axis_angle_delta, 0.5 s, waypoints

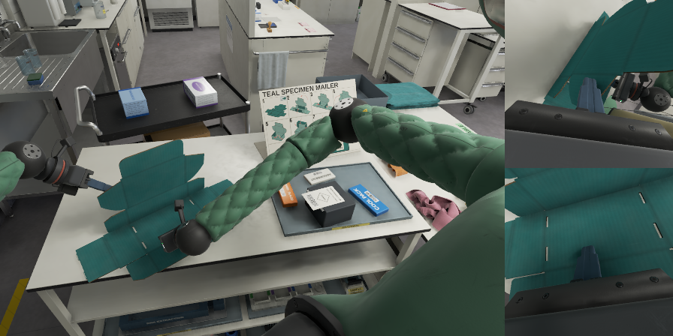R 705 205 18, 73 20 -66, 26 -97 0, 0. L 785 345 183, 7 -69 -72, -75 -51 41, 0. Base. Camera 43 235 774, 72 -31 -62, -39 -92 2

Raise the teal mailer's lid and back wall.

right position: 0.2 -0.2 -0.8; rotation: -0.35 0.93 -0.10 0.9
left position: 10.1 2.9 -0.7; rotation: 0.37 -0.93 -0.03 2.3; gripper: 0.0
base: 0.0 0.0 0.0
